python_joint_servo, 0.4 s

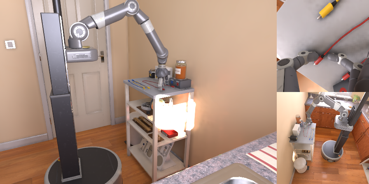R joints 0 61 -8 90 9 35 -84, 646 -55 864, 2 3 -100, 58 81 4, 23, tips 0 -24 158, 30 125 157, 0 22 160, -30 123 159. Torso joints 918. Base. Camera -11 -1358 1292, 32 90 -30, 94 -34 -1
arm.servo_j([0.007, 1.057, -0.141, 1.570, 0.160, 0.613, -1.460])
arm.gripper.move(0.023)
arm.move_thumb(0.000, -0.024, 0.158)
arm.move_index(0.030, 0.125, 0.157)
arm.move_middle(0.000, 0.022, 0.160)
arm.move_ring(-0.030, 0.123, 0.159)
torso.move(0.918)
base.move(0.000, 0.000, 0.000)

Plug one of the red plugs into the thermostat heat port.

arm.servo_j([0.008, 1.060, -0.139, 1.568, 0.164, 0.602, -1.458])
arm.gripper.move(0.013)
arm.move_thumb(0.000, -0.019, 0.158)
arm.move_middle(0.000, 0.017, 0.160)
arm.move_ring(-0.030, 0.125, 0.156)
